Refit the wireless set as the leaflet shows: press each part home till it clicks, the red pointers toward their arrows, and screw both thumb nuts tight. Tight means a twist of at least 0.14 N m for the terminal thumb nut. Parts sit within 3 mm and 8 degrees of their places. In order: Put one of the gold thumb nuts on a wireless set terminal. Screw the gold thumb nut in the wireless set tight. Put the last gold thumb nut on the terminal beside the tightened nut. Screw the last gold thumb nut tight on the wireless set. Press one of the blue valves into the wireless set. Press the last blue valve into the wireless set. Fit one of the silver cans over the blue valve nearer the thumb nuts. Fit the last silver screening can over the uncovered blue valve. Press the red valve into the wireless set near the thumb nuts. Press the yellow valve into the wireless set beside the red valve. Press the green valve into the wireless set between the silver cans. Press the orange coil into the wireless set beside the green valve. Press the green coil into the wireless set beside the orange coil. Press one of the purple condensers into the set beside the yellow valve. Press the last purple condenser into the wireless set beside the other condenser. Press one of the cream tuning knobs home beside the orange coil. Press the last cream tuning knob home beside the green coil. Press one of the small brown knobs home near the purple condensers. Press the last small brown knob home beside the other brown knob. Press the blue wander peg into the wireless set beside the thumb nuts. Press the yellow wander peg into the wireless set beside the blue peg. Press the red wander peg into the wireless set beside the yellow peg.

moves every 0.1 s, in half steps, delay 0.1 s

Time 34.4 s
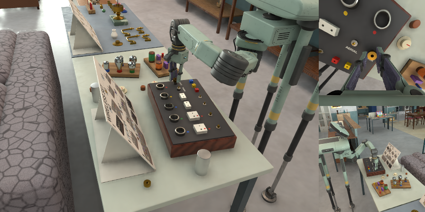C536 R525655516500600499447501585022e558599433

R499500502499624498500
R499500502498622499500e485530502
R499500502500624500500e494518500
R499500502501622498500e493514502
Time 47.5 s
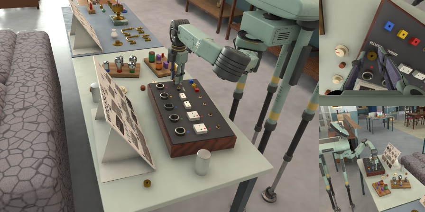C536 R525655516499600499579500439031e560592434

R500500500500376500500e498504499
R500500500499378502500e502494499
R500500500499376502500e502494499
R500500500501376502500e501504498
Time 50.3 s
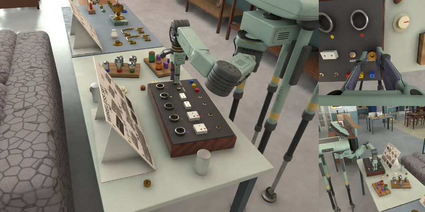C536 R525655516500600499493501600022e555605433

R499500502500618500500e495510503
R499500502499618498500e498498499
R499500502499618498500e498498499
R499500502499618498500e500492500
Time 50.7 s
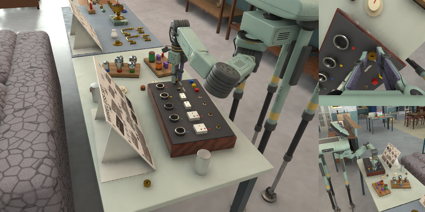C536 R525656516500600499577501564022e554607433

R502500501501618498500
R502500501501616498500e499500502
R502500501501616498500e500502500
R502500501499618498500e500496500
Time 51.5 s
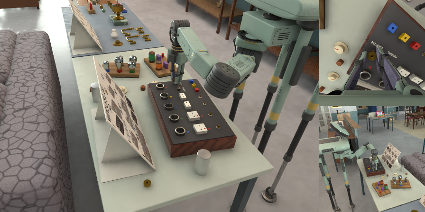C536 R525656516499600499555500416022e555607432

R501500498499614498500e499496502
R501500498499612498500
R500500500498602499500e499492502
R500500500498586499500e499490504
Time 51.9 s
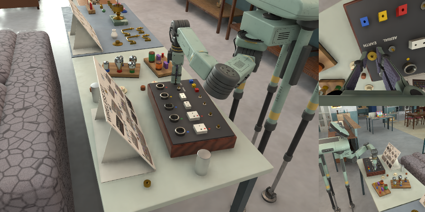C536 R525656516500600500488500401022e554608432

R498500499498570499500
R499500498498552499500
R499500498498536499500
R498500499498518501500
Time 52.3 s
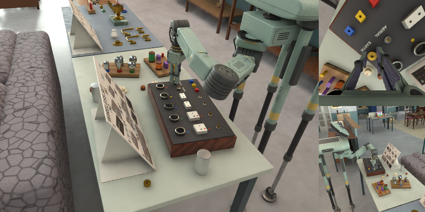C536 R525656516500600499443499418022e553610433

hold
R498500499499502502500
hold
hold
R498500499500500500514
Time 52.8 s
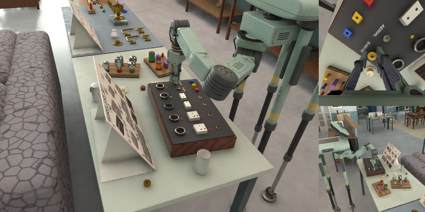C536 R525656516500600499441499419022e553610433

R498500499500500500510
hold
hold
R500498500500500500510
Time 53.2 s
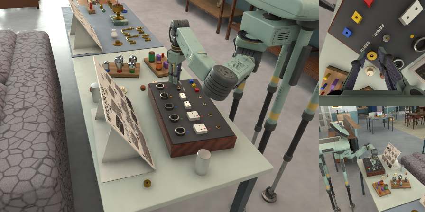C536 R525656516500600499441499420032e553610433

R500490500
R501478498502500501500
R500456494502498501500e515466498
R498438485502494501500e535434495
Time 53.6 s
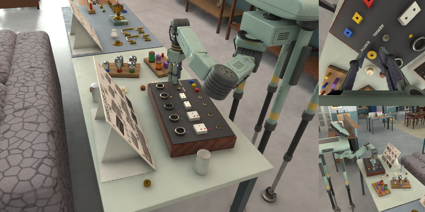C536 R525653516500600499440499420042e554609433

R490432458500486500500e554438485
R483434425500476500500
R475452392500466500500e588486463
R470470372500460500500e606474466
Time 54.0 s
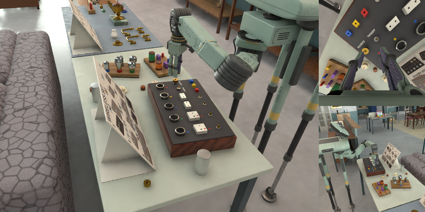C536 R523640508500600500449500414043e564599430

R470486364500458500500e601486471
R470496364500458500500e578506477
R469502361498458499500e560514483
R469502361498456499500e551508489
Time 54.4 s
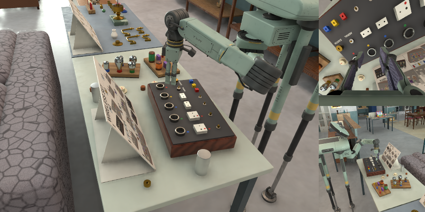C536 R516636477500600501480501402043e586598422

R470502364498456499500
R468502363498458501500
R467502359498456501500
R468502363498458499500
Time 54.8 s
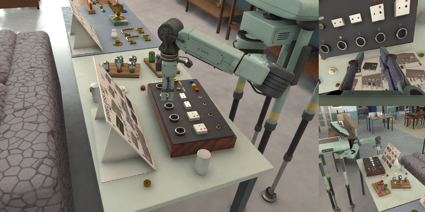C536 R510636451500600501507501400043e592599421

R470502364498458499500
R469500361498456501500
R467502361496456501500
R467502361496456501500
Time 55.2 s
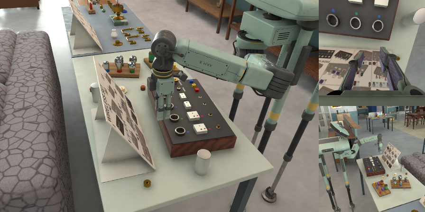C536 R503636419500600502541501409043e589599422

R466502363498456501500
R468504365498458501500
R470518380496462501500
R476538405496470501500
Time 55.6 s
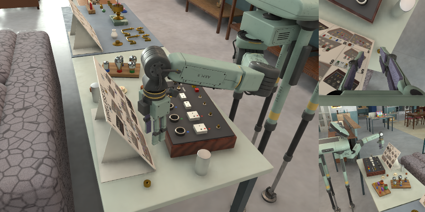C536 R497636391500600502567501425043e575599425

R484566442496482501500
R491590471496492499500
R494604490
R496598499
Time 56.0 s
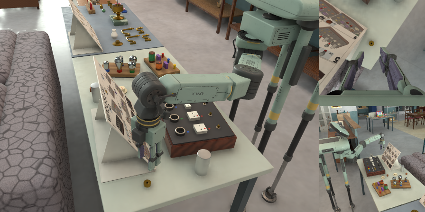C536 R495651380500600501575500434043e571607424

R498578501
R498550499
R500522500
hold
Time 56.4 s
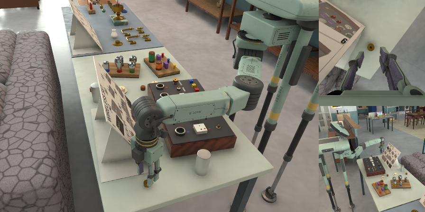C536 R494665380500600500575500433043e573613423

hold
R499506502
R499514504500504500500
R502532507500508500500
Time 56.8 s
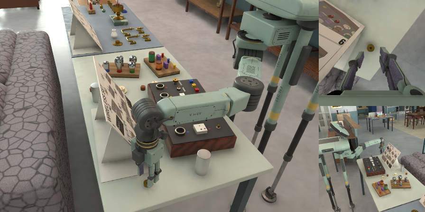C536 R494665380500600500575500434043e574613423

R502546509500510500500
R502548507500510500500
R501534504500508500469
R501518502
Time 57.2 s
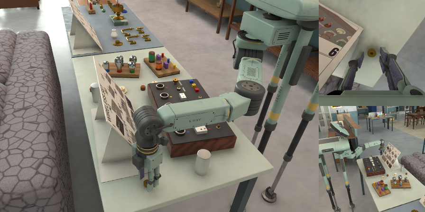C536 R495673381500600500570500429043e575617422

hold
hold
hold
hold
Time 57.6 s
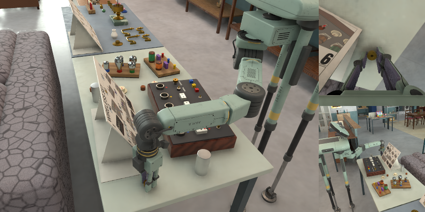C536 R495676382500600500569500428023e576619422

hold
hold
hold
hold
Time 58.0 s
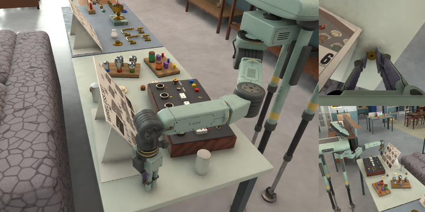C536 R495676382500600500569500428023e576619422

R500478500
R500454500
R500420500
R500398500
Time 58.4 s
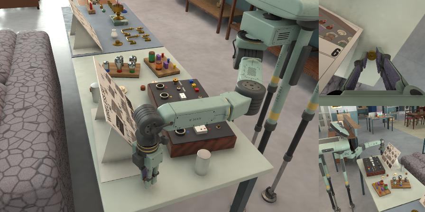C536 R495667382500600500569500428022e575614422

R500386500
R501390504500498500500
R504402518500486500500
R510426534500470500500
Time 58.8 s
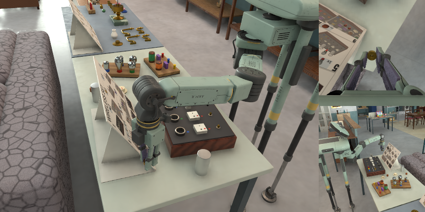C536 R495644383500600500572500431022e573603425

R518458563502444501500
R525482592502422501500
R529498609502408501500e571476490
R531502616504400499500e565470497
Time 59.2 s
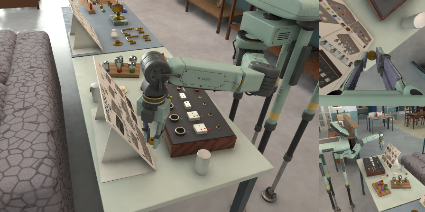C536 R499638397499600499594500466022e582599423

R534502615504400499500
R532500614504400499500
R531500616504400499500
R533500618504398501500
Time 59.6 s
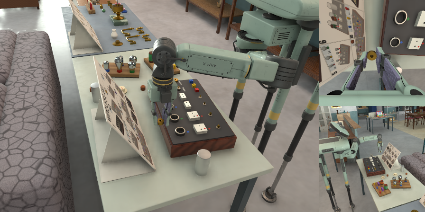C536 R506639424500600499589501545022e596590424

R532500614502400501500
R530500612502404499500
R530502612504404499500e510480509
R530500612504404501500e504502499
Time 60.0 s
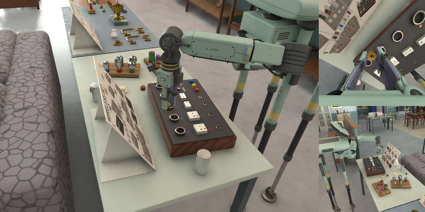C536 R513639448500600499539501592022e601582427

R531500610502404501500e498500501
R529500609502406499500e488490505
R527502607502408499500e483484508
R527504607502408501500e476488506
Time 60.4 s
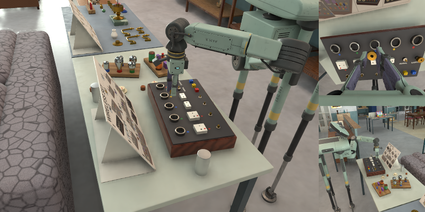C536 R519639470500600499472501596022e599580428

R529512609502408501500e472480513
R529526609504406501500e465480515
R527538602502410501500e457476520
R525546594502420499500e444496510
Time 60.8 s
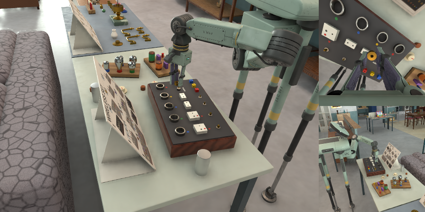C536 R525644492500600499419500559022e592575432

R521546576504434499500e442518499
R512536547504460501500e457530491
R503520519502482501500e475524491
R500508506e489514495
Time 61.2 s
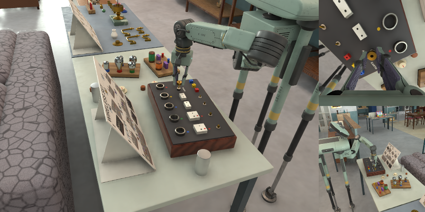C536 R528651502500600500405500530022e583579431

R499502502
hold
hold
R500502500
R500504500
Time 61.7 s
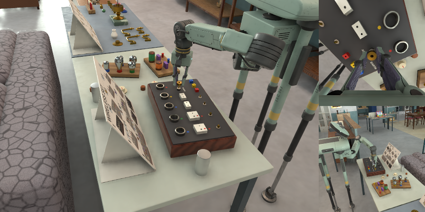C536 R528651503500600500404500530022e582580431

R498506499
R498508501
R499508502
R500510500
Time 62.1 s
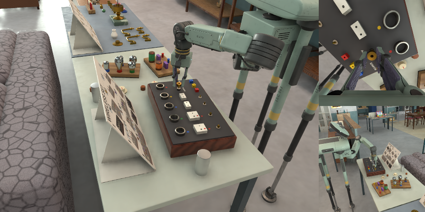C536 R528653503500600500404500530022e581580431

R501510498
R500510500
R500508500
hold
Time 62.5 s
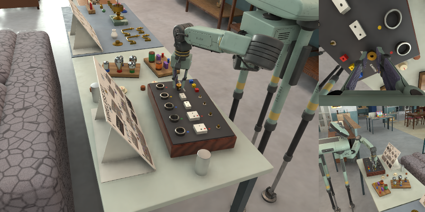C536 R528655503500600500404500530023e581580431

R500500500
hold
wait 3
R500500500500550500500
R500500500500598500500
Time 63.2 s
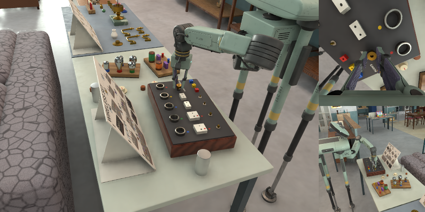C536 R528655503500600500409500541022e581582430

R500500500500620500500
R500500500500622500500
R500500500500622500500e474568483
R500500500500624500500
